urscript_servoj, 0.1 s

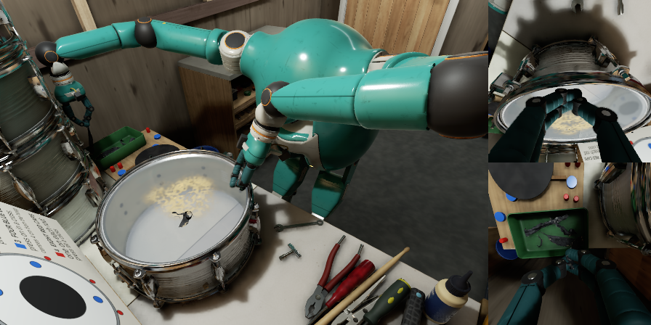R joints 90 96 -70 62 104 -89 -15, 486 -618 919, 0 1 -100, 100 6 0, 0, tips 0 -2 145, 12 2 146, -12 2 147. L joints 129 59 -94 139 -108 61 156, 389 25 914, 34 -28 -90, 74 67 7, 0, tips 0 -5 140, 12 9 138, -12 -1 146. Torso joints 401. Base. Camera 718 377 1378, -55 -54 -64, -65 75 -7
servoj([1.5634, 1.6808, -1.2161, 1.0806, 1.8086, -1.5449, -0.2614]) # right
rq_move(255) # right
set_thumb([0.000, -0.002, 0.145]) # right
set_index([0.012, 0.002, 0.146]) # right
set_middle([-0.012, 0.002, 0.147]) # right
servoj([2.2563, 1.0353, -1.6469, 2.4286, -1.8815, 1.0596, 2.7299]) # left
rq_move(255) # left
set_thumb([0.000, -0.005, 0.140]) # left
set_index([0.012, 0.009, 0.138]) # left
set_middle([-0.012, -0.001, 0.146]) # left
set_torso([0.401])
set_base([0.000, 0.000, 0.0000])

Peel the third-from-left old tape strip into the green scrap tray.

servoj([1.5045, 1.6774, -1.2218, 1.1007, 1.8268, -1.4773, -0.2569]) # right
set_thumb([0.000, 0.027, 0.125]) # right
set_index([0.012, -0.019, 0.133]) # right
set_middle([-0.012, -0.021, 0.133]) # right
servoj([2.2241, 1.0273, -1.6692, 2.4232, -1.9166, 1.0501, 2.7380]) # left
set_thumb([0.000, 0.005, 0.146]) # left
set_index([0.012, -0.004, 0.147]) # left
set_middle([-0.012, -0.004, 0.147]) # left
set_base([0.000, 0.000, 0.0003])
